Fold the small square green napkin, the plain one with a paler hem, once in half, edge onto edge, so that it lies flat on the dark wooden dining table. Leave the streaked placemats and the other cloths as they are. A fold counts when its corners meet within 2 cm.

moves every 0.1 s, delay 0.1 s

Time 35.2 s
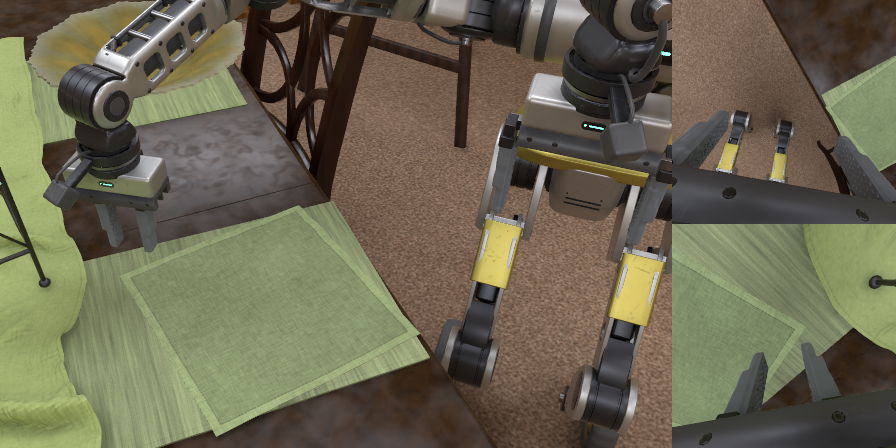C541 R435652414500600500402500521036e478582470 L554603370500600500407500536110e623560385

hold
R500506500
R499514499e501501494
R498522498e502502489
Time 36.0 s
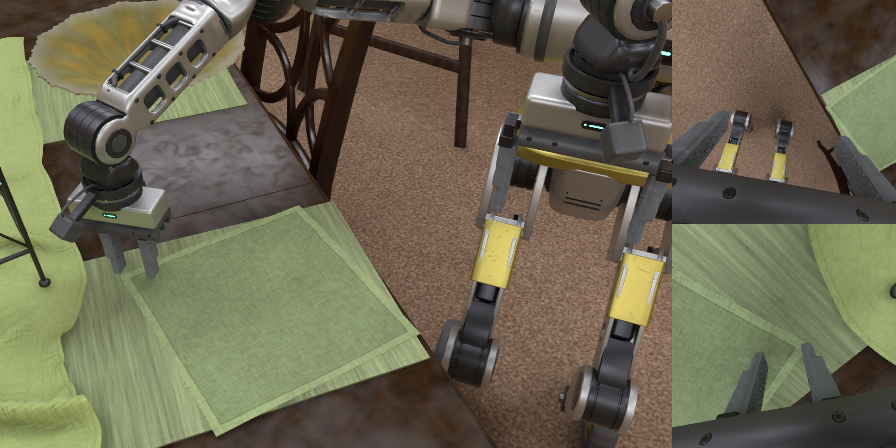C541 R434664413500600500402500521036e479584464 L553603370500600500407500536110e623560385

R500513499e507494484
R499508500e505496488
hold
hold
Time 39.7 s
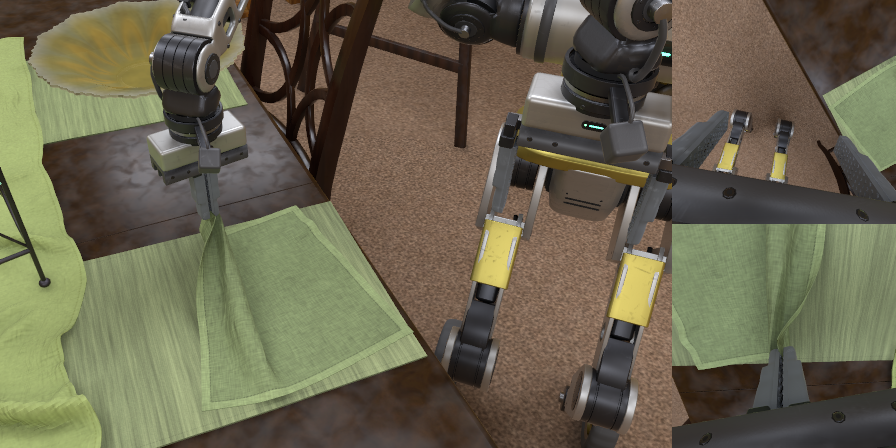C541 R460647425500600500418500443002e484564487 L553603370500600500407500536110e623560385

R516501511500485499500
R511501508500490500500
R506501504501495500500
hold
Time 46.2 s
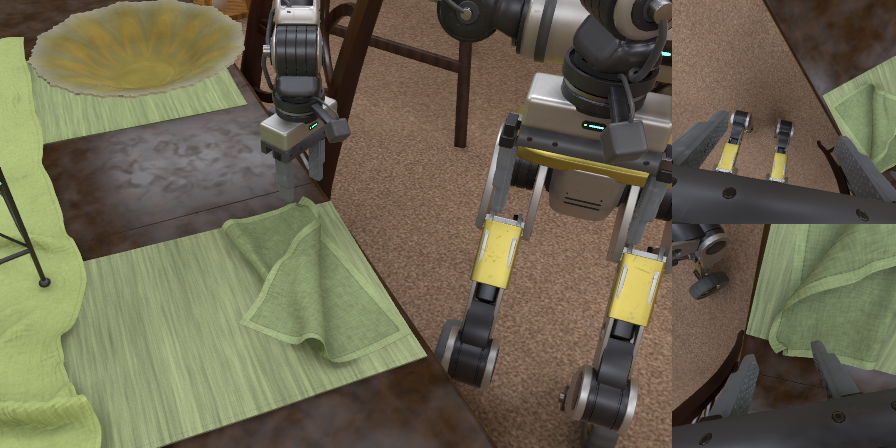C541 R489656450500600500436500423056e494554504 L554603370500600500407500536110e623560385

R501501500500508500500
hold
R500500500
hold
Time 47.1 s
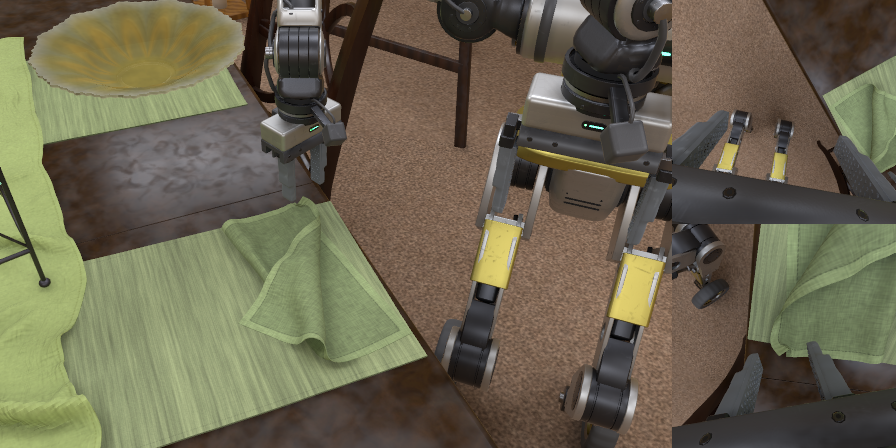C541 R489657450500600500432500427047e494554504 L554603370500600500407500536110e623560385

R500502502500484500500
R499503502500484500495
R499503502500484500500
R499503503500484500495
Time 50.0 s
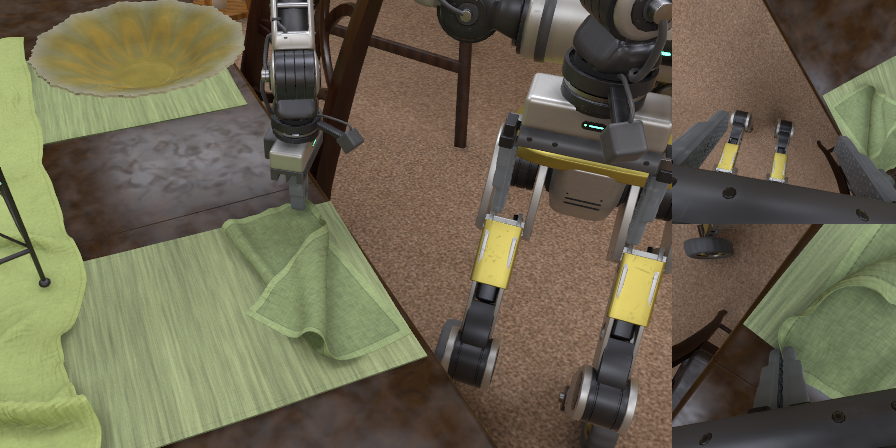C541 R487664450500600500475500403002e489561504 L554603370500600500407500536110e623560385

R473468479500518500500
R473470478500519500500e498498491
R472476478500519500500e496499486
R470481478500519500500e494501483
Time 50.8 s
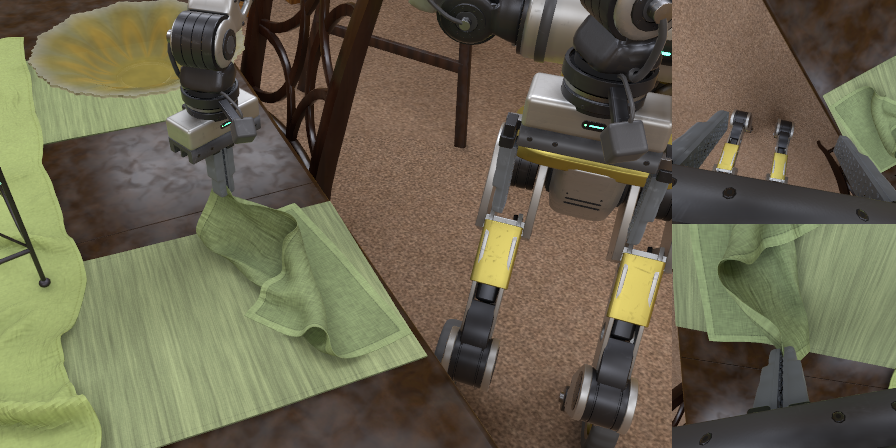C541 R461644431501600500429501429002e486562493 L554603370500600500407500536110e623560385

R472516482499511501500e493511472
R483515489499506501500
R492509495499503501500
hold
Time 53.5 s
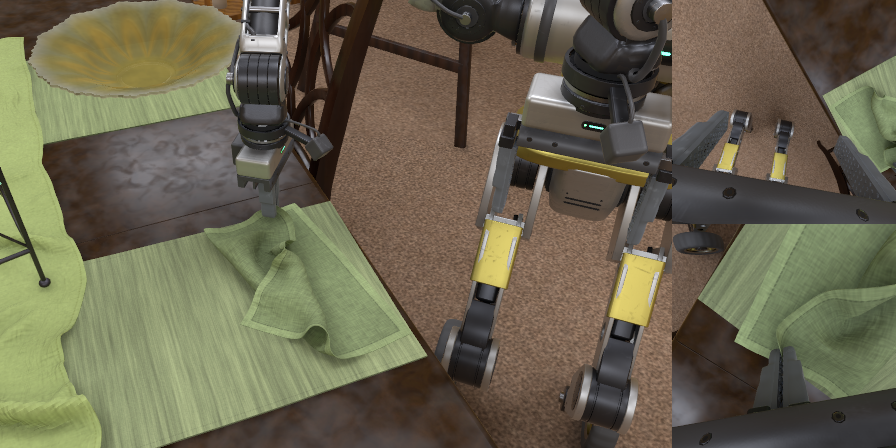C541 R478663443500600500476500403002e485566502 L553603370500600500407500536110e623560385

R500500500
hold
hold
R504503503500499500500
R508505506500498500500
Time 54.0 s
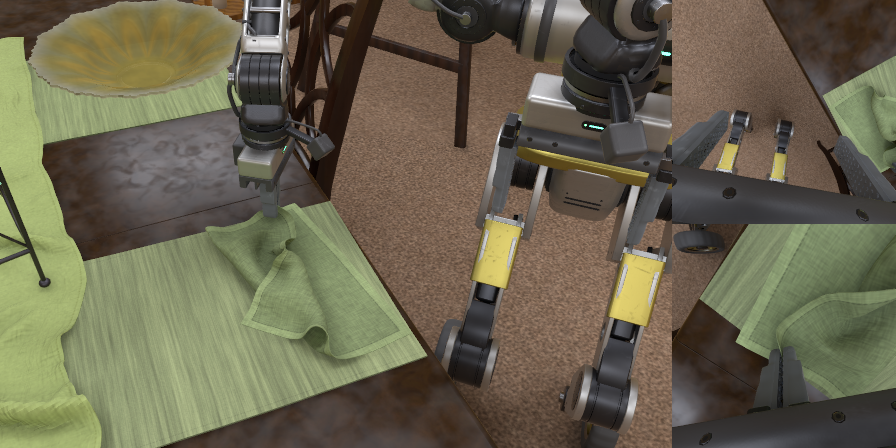C541 R478663443500600500477500403002e485566502 L554603370500600500407500536110e623560385

R510505507500498500500
R511504507
R510503507
R508502505500500500540
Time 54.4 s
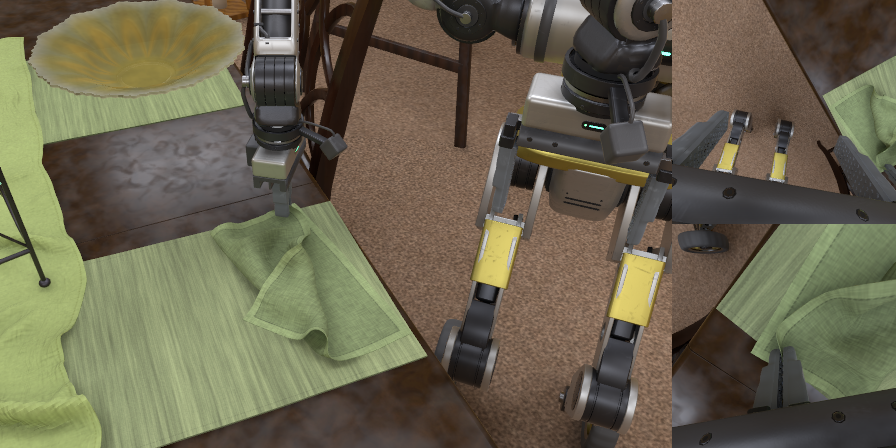C541 R482665447500600500479500402002e486565502 L554603370500600500407500536110e623560385

R504501503500500500540
R501500501500500500531
hold
hold
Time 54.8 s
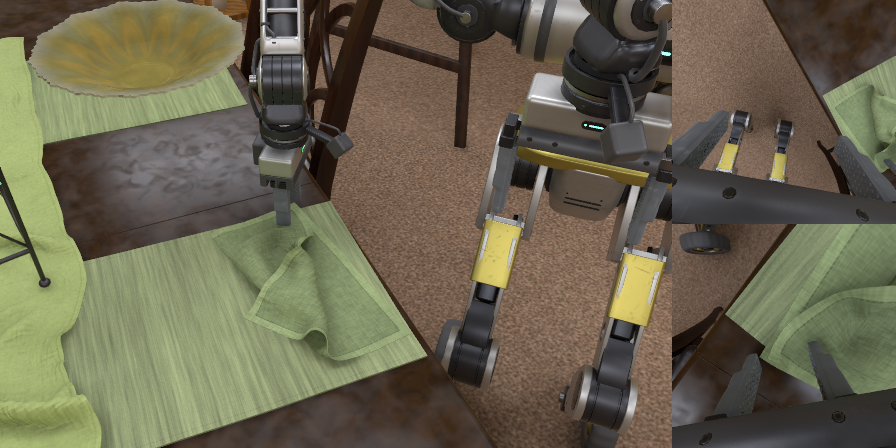C541 R484665448500600500479500402050e487564503 L554603370500600500407500536110e623560385

hold
R502500504500500500484
R505501508
R505503509
R503506507
R501505506
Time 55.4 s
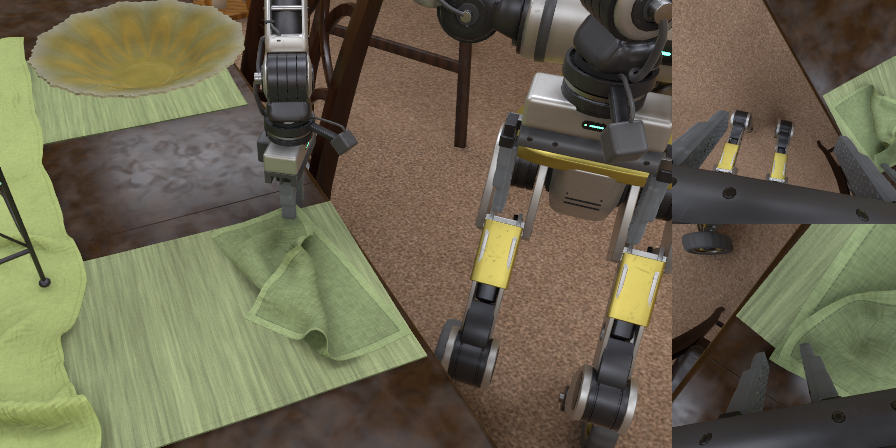C541 R485666450500600500479500402034e488562503 L554603370500600500407500536110e623560385

R499502507
R498502507
R497500506
R498490505
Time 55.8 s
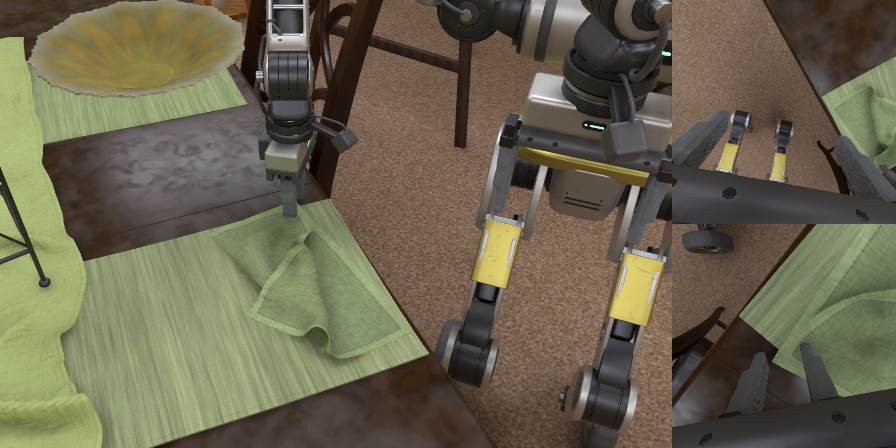C541 R485667452500600499479499402034e489561504 L554603370500600500407500536110e623560385

R499478500501501500503
R498471486500507500500e508489500
R497472476500512500500
R498483482501509500500
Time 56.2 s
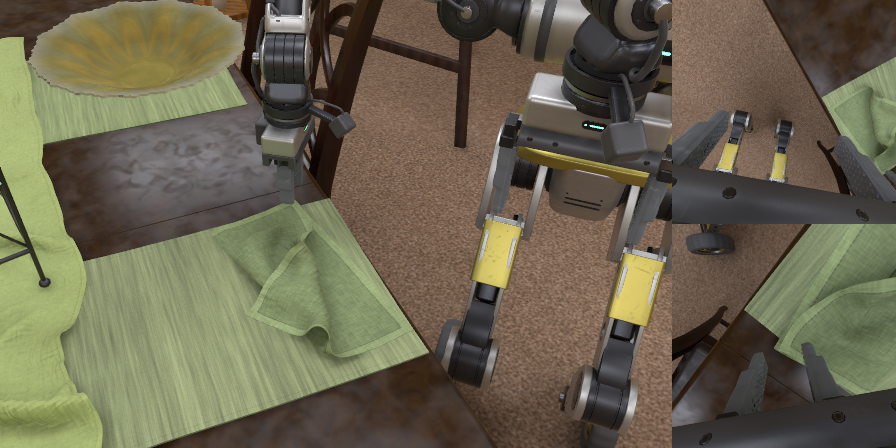C541 R484659451500600500475500403037e492557506 L554603370500600500407500536110e623560385

hold
hold
hold
hold
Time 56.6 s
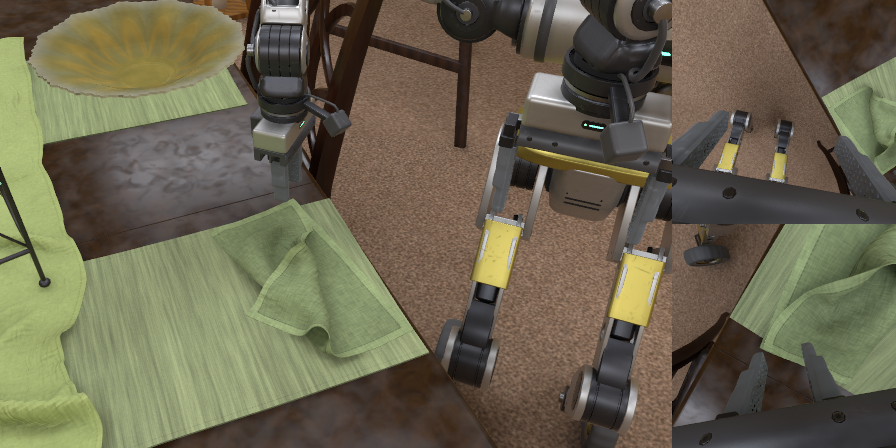C541 R484654447500600501467500406037e492556504 L554603370500600500407500536110e623560385

hold
R498494485500507499500
R496490471500515499503
R495492466500518500500e491502474
R495495466500518500500e493500469
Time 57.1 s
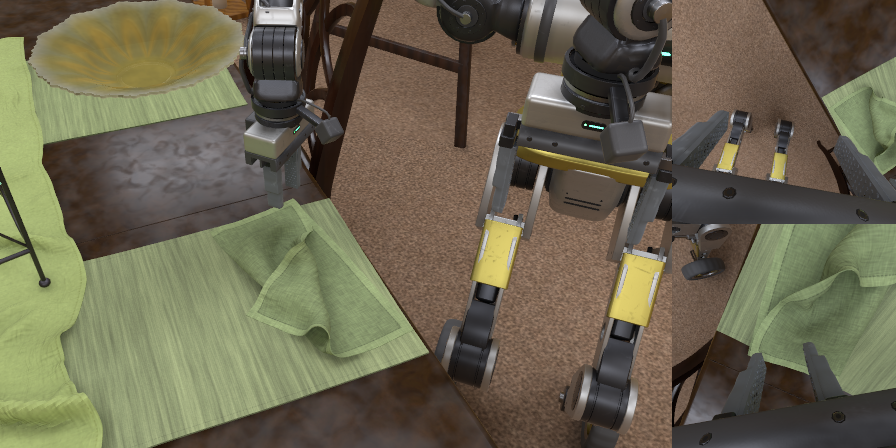C541 R483652439501600501454501411040e490558501 L553603370500600500407500536110e623560385

R495497465500518500500e494500467
R495499465500518500505e496500466
R495500466500517500500e499499465
R495501466500517500500e501499465
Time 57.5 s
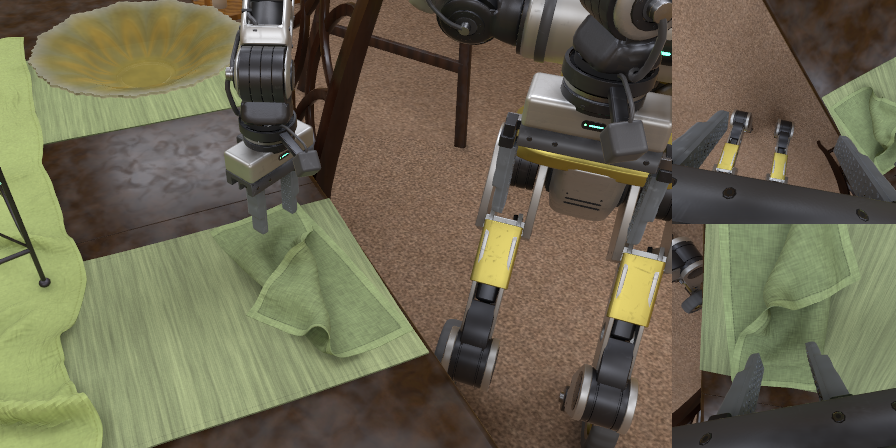C541 R481651424501600501432501427045e487558486 L554603370500600500407500536110e623560385

R495501465500517500500e503500465
R495501465499517500504e501505469
R496502466499518500500e497512473
R496502467500517500500e498513474
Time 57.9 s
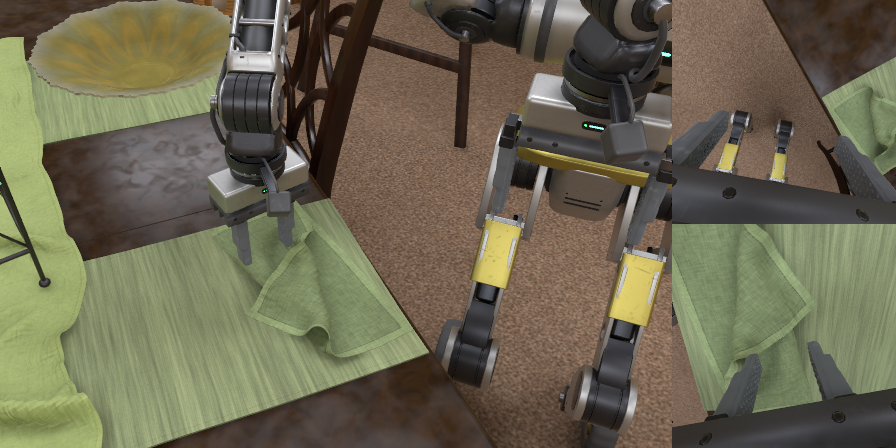C541 R478651409501600501415502447049e488559471 L554603370500600500407500536110e623560385

R496503473500514500500e499512479
R498502480499510500500e498511487
R498501490499505500500
hold
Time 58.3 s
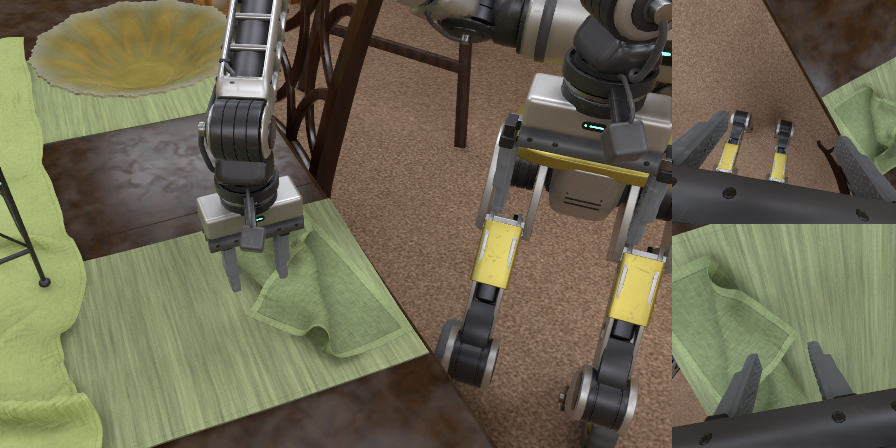C541 R477652398502600501407502463049e487564461 L554603370500600500407500536110e623560385

hold
hold
hold
R500508501500502500500
R501516502500504500500
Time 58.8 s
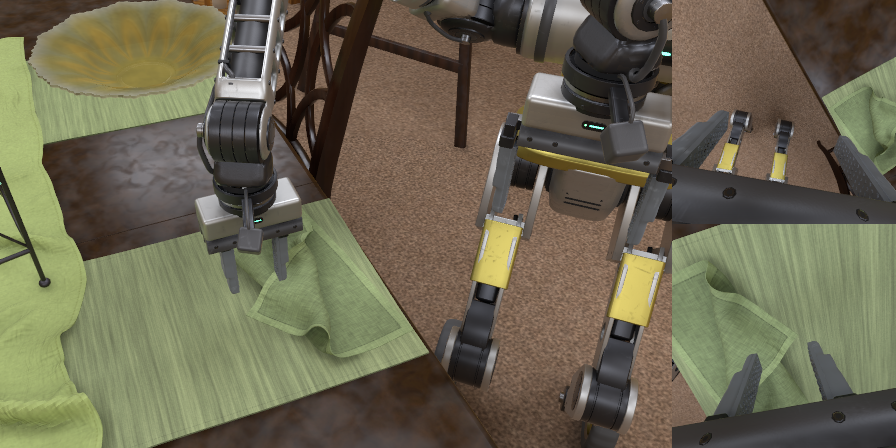C541 R477652398502600500407502464049e487564461 L554603370500600500407500536110e623560385

R501522502500505500500
R501523502500505500500
R501522502500505500500
R501518501500504500500
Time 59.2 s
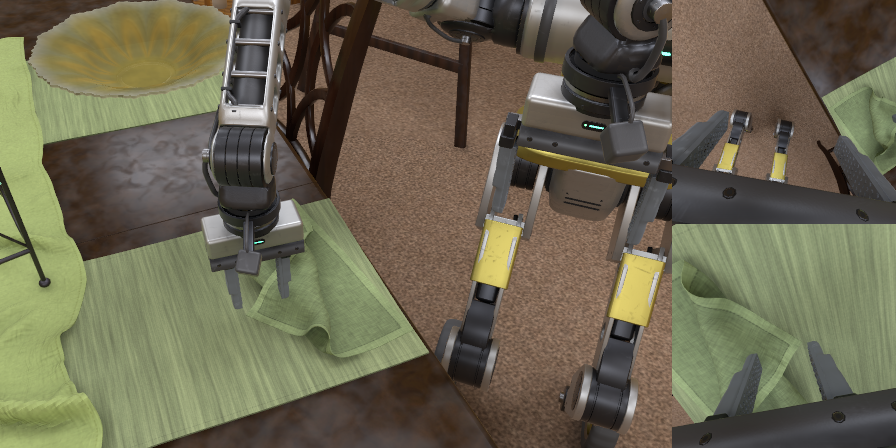C541 R477662399502600501404502471049e486567459 L554603370500600500407500536110e623560385

R500514500
R500513501500500500494
R501508500500500500500
R503504501500500500490
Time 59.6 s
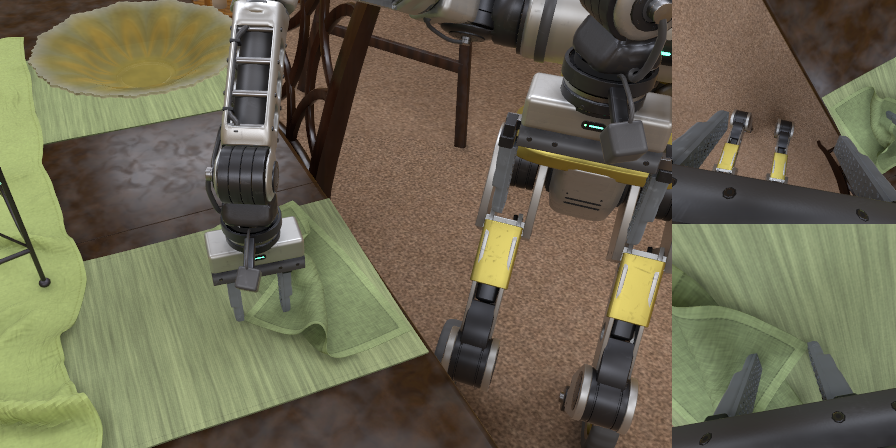C541 R477667399502600500404502474049e485570457 L553603370500600500407500536110e623560385

R503503502500500500491
R504503502500500500490
R503504502
R503503502501500500490
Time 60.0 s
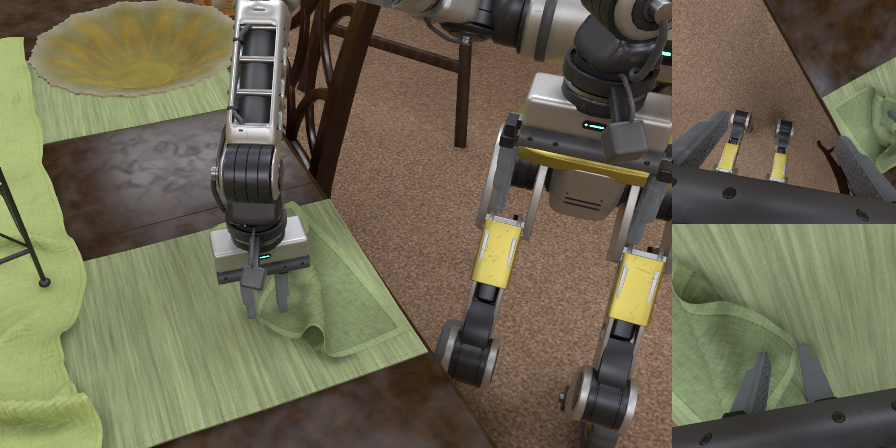C541 R479667399502600500404502474029e485570457 L554603370500600500407500536110e623560385

R504503502501500500490
R503504501500500500494
R504503502
R504503502500500500494
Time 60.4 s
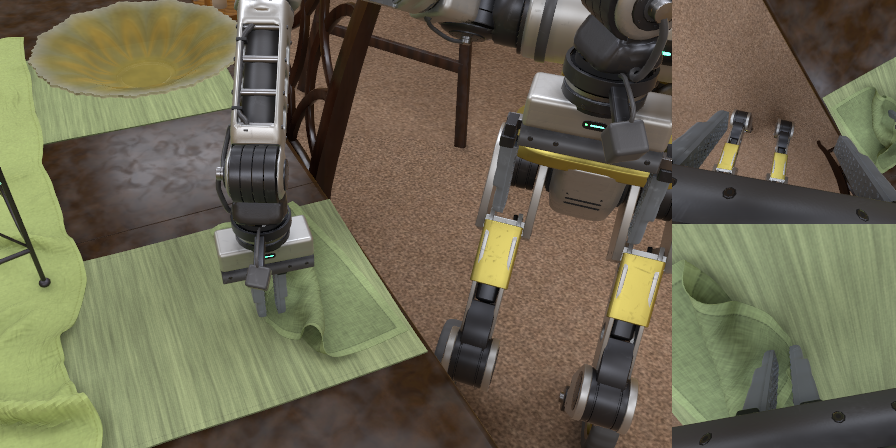C541 R480667400502600500403502474014e486569457 L554603370500600500407500536110e623560385

R504503502
R504503502501500500495
R504502502
R504502502
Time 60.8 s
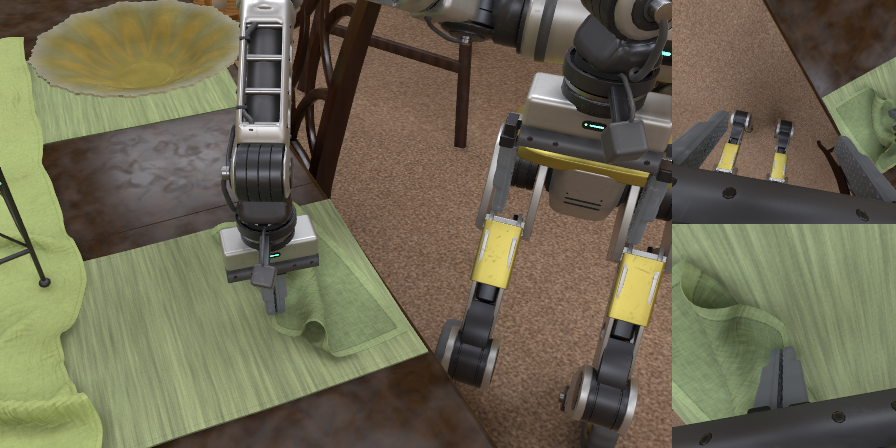C541 R482667400501600500403501474002e486569457 L554603370500600500407500536110e623560385

hold
hold
R501502501
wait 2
R501495499500500500500
R501487496500501501500
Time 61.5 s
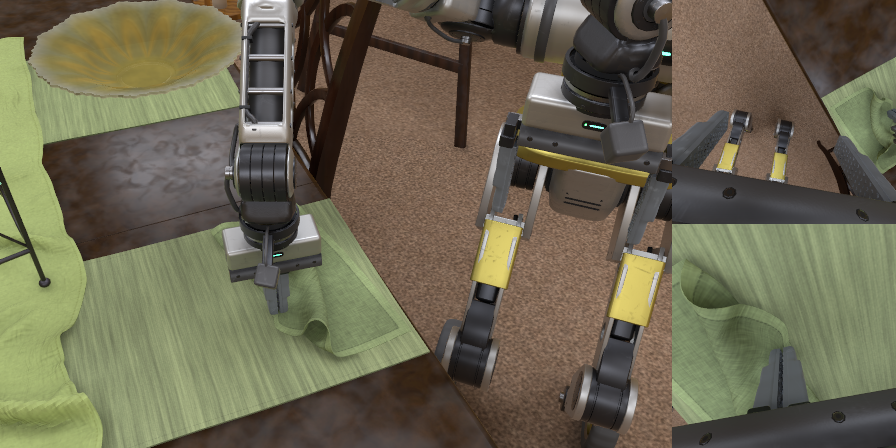C541 R482667400501600501403501474002e486568457 L554603370500600500407500536110e623560385

R503475491499503501500e502492504
R505466488499505501500e502491505
R510467488500509500500e502493504
R515473489500512500500e504494500
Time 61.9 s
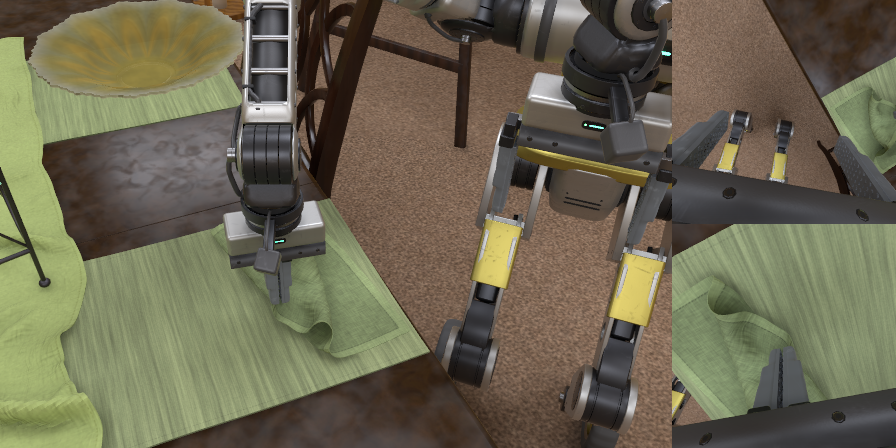C541 R484657397500600500402500478002e487565459 L553603370500600500407500536110e623560385

R517484494500511500500e505494498
R516493498500509500500e502497499
R510499500
hold
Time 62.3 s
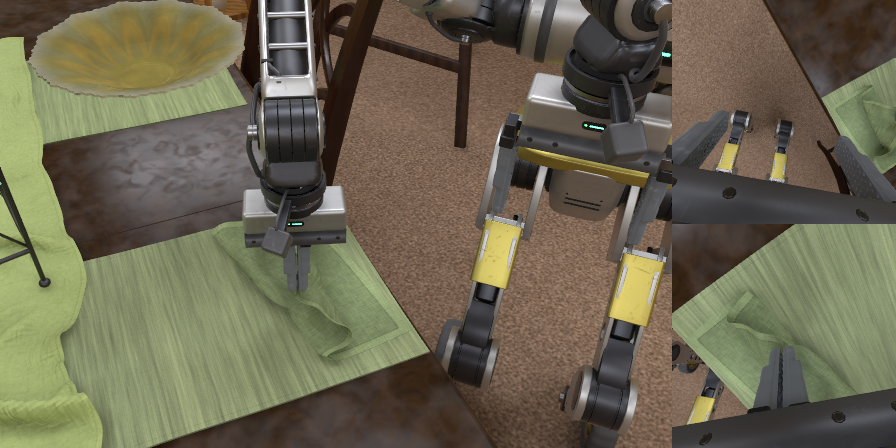C541 R490649394500600500400500494002e488563459 L554603370500600500407500536110e623560385

hold
hold
hold
R508504499500503500500e499503498
R518509499500507500500e499506495
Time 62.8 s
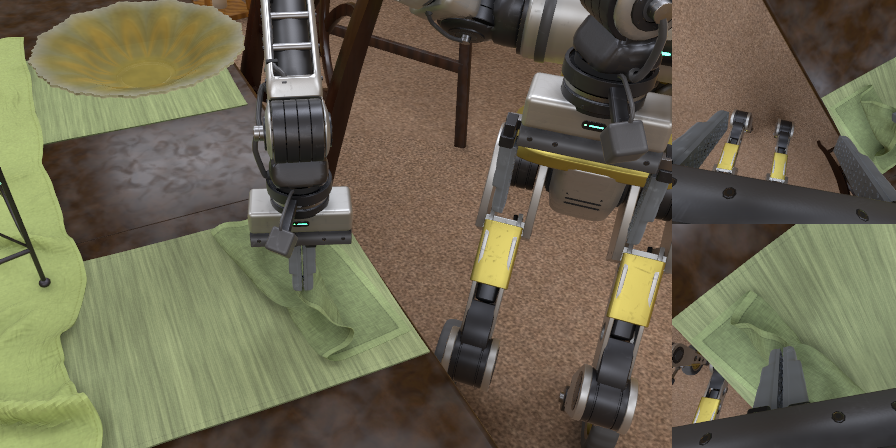C541 R491649394500600500400500495002e488563459 L554603370500600500407500536110e623560385

R528515499500510500500e503503489
R534520499500512500500e504504484
R537523499500512500500e504508482
R535524499500510500500e503511482
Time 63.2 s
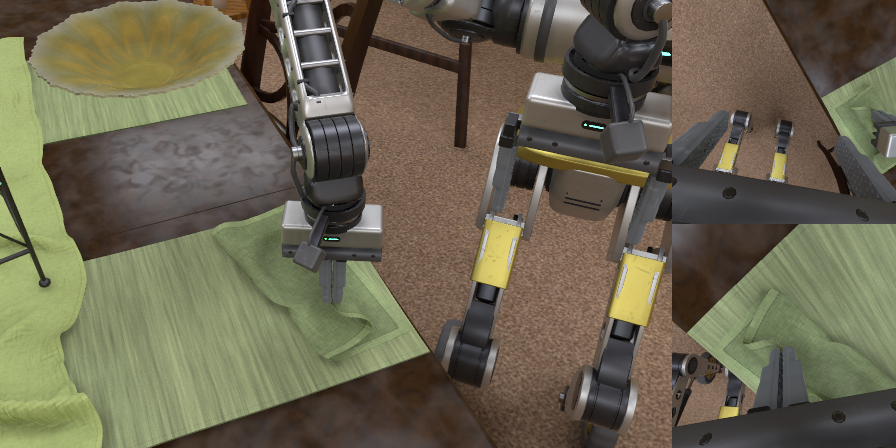C541 R502655393500600500400500509002e489564454 L554603370500600500407500536110e623560385

R527519499500508499500e502511486
R518512499500505499500e502507490
R509506500e501503495
R503501500e500501499
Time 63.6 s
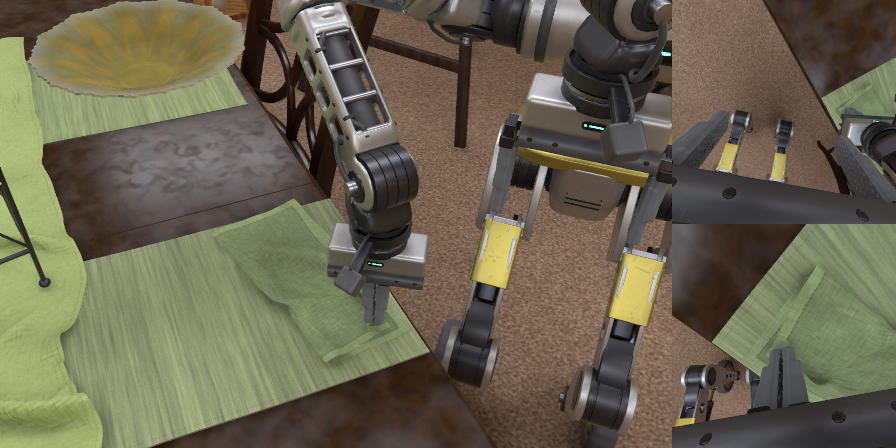C541 R514664393500600500402500520002e490569448 L554603370500600500407500536110e623560385

hold
hold
R503500502
R507501504
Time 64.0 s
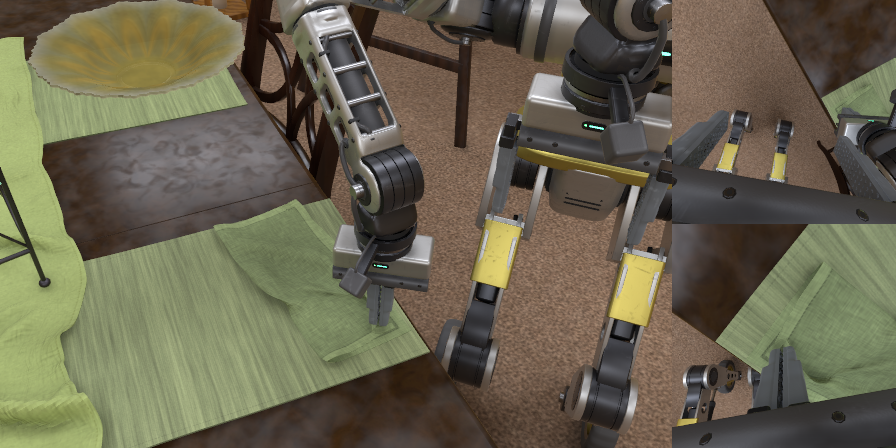C541 R515664393500600500402500520002e490569448 L554603370500600500407500536110e623560385

R512502506
R514502507e500501499
R512502506e497505500
R508502504500501500540e497506500
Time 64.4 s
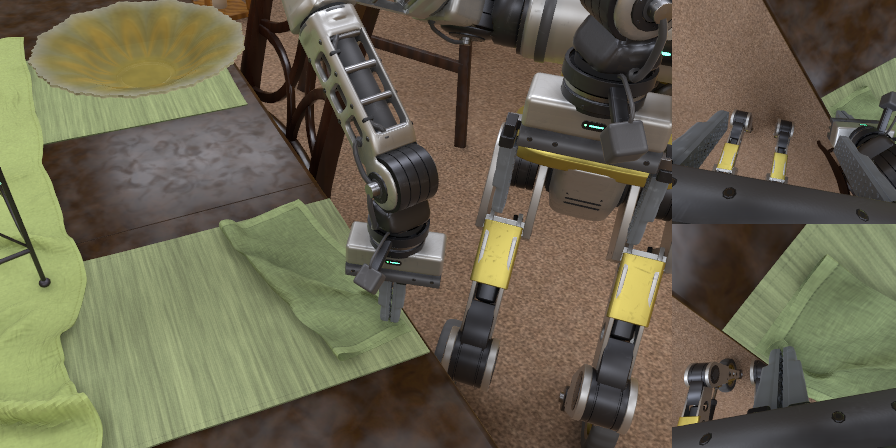C541 R519664395500600500402500520002e491568447 L554603370500600500407500536110e623560385

R504501502500500500540
R501500501500500500538
hold
hold
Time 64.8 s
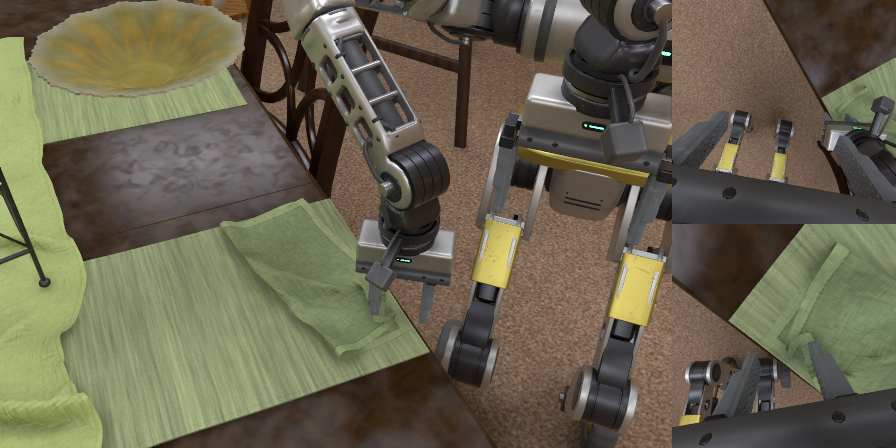C541 R522665396500600500402500521050e490570447 L554603370500600500407500536110e623560385

hold
R500489500
R498478500500499500500
R489473498500493500500
R480476496500487500500
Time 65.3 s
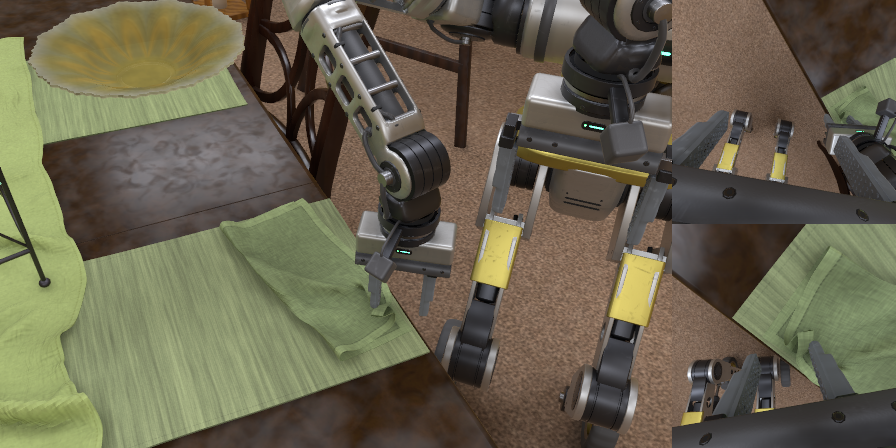C541 R521660396500600500402500520050e490568449 L554603370500600500407500536110e623560385

R475483495500485500500
R475490495500484500500
R476495495500483500500
R477499496500483500500
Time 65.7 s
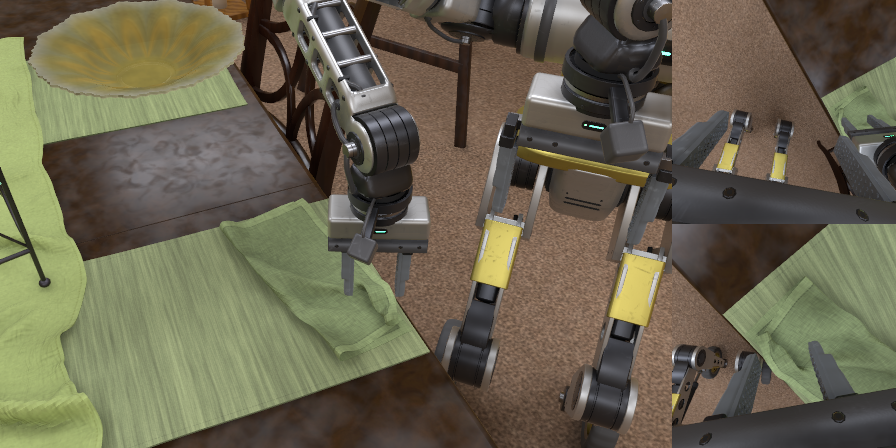C541 R512652394500600500400500499050e487568456 L554603370500600500407500536110e623560385

R479500497500484500500
R479500497500484501500
R480500498500484501500
R482501498500484500500
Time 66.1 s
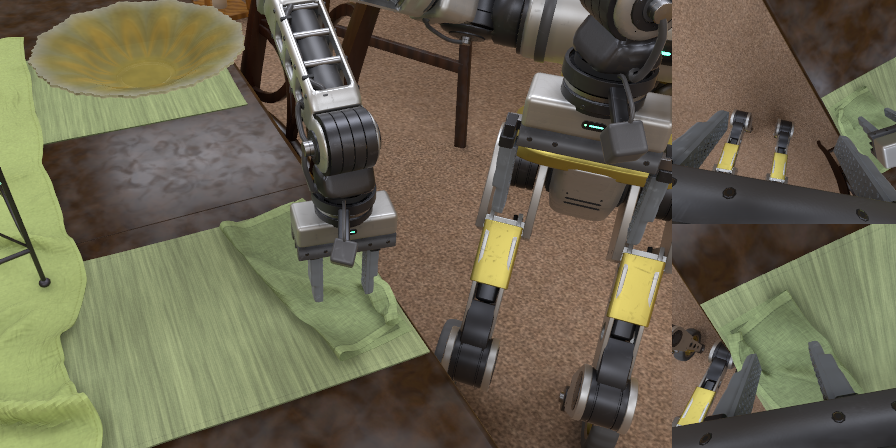C541 R502652393500600500403500475050e485571458 L554603370500600500407500536110e623560385

R486501499500487500500
R490500499500491500500
R495499499500495500500
hold
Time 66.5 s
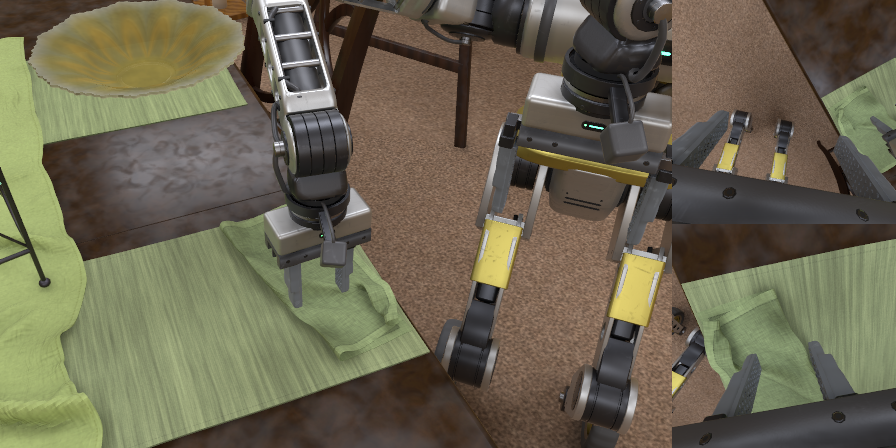C541 R496652393500600500410500456050e483573459 L554603370500600500407500536110e623560385

hold
R510504502500497501490
R519509505500494500481
R523516506500493500500
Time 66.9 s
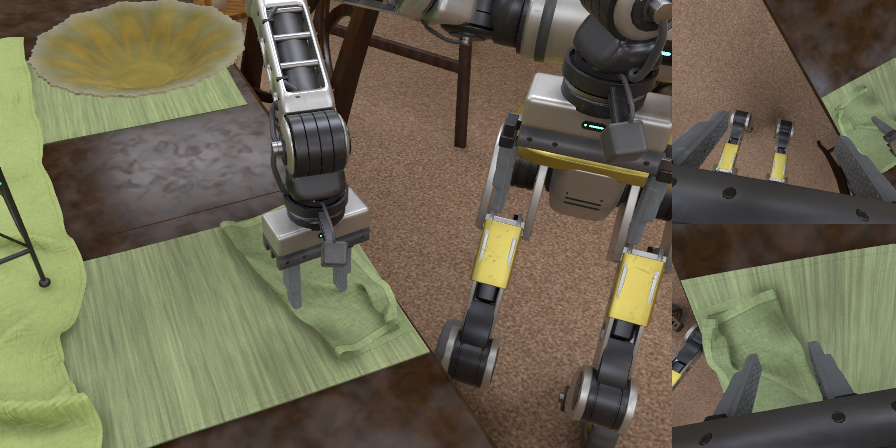C541 R497653393500600500411500453040e484572459 L553603370500600500407500536110e623560385

R520523506500493500500
R513525504
R504522501
R500518500
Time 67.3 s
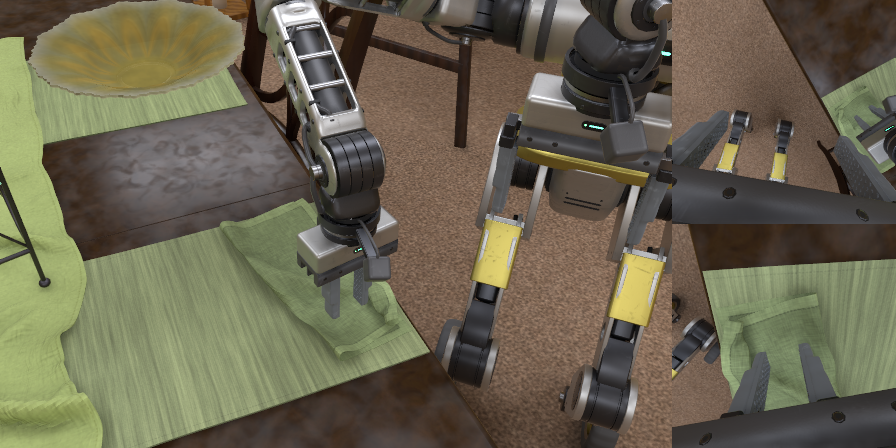C541 R505661395500600500416500446031e484574456 L554603370500600500407500536110e623560385

R500513500
R500507500
hold
hold
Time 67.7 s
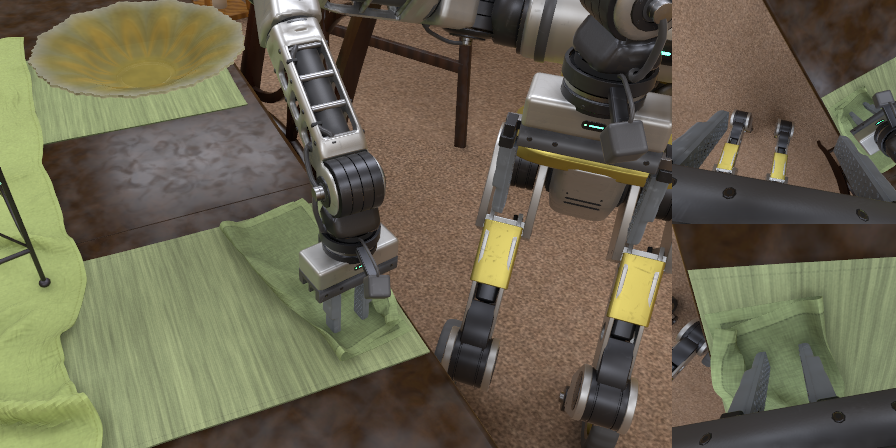C541 R505667395500600500416500446032e484576454 L554603370500600500407500536110e623560385

R499502499500499500494
R498502499500499500490
R498502498500500500500
R497502499500501500493
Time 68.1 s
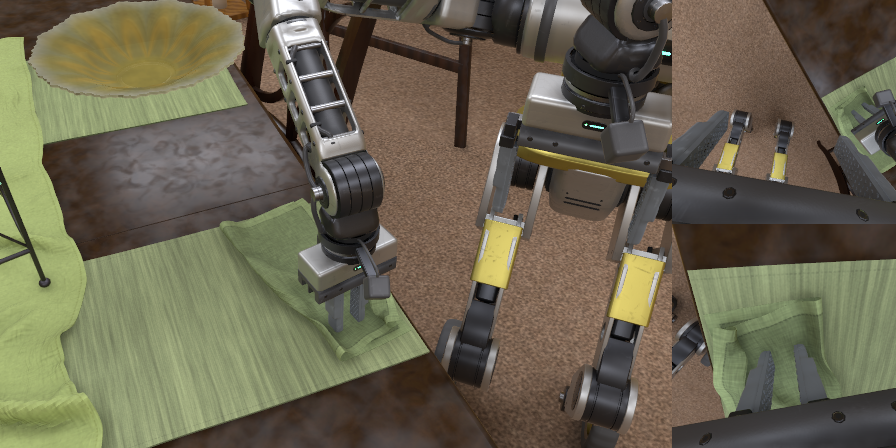C541 R505667395500600500416500445022e484576454 L554603370500600500407500536110e623560385

R497502498
R497502499500500500495
R497502499
R497501499500500500496
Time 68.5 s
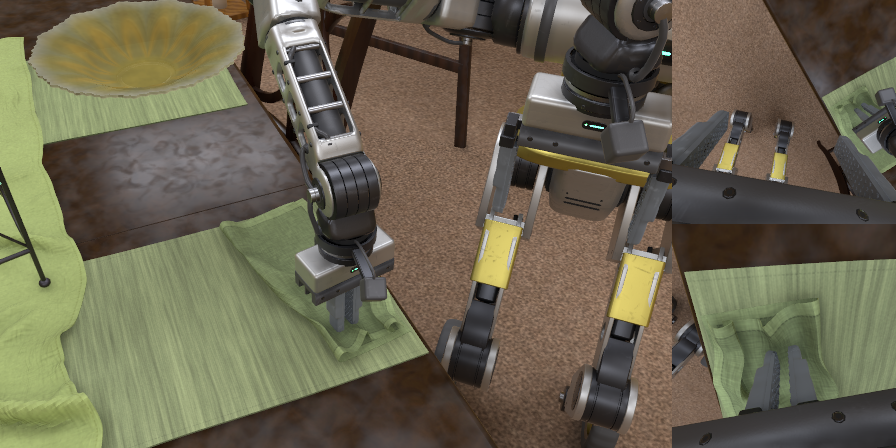C541 R504667394500600500416500445011e484577454 L554603370500600500407500536110e623560385

R496501498
R497501498500500500495
R497501498
R497500499
